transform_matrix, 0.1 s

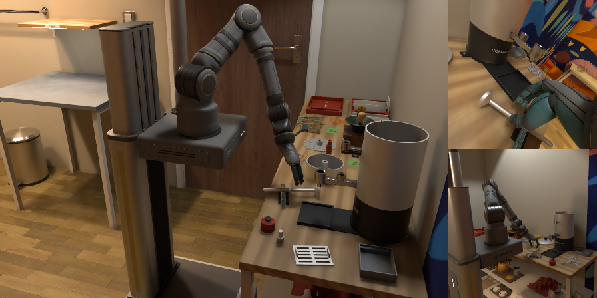R 385 12 62, 22 8 -97, 30 -95 -1, 23, tips 13 22 104, 20 57 105, 6 57 105. Base. Camera 501 -1077 661, -28 86 -42, 95 31 -1
matrix: 0.927 0.300 0.224 0.385 0.290 -0.954 0.076 0.012 0.236 -0.005 -0.972 0.062; gripper: 0.023; thumb: 0.013 0.022 0.104; index: 0.020 0.057 0.105; middle: 0.006 0.057 0.105
base: 0.000 0.000 0.000

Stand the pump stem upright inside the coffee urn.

matrix: 0.926 0.300 0.231 0.385 0.290 -0.954 0.075 0.013 0.243 -0.002 -0.970 0.054; thumb: 0.013 0.021 0.104; middle: 0.006 0.056 0.105
